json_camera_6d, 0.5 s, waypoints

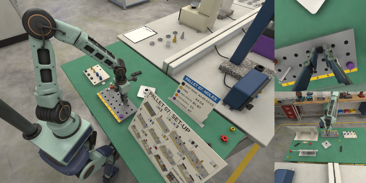R -85 56 931, 2 63 77, 61 60 -51, 19. Base. Camera 1655, -2 -64 -77
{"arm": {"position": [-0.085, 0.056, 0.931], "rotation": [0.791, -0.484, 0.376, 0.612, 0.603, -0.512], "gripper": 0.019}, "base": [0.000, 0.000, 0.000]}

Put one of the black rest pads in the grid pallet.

{"arm": {"position": [-0.085, 0.056, 0.932], "rotation": [0.791, -0.483, 0.375, 0.612, 0.603, -0.512], "gripper": 0.029}, "base": [0.000, 0.000, 0.000]}
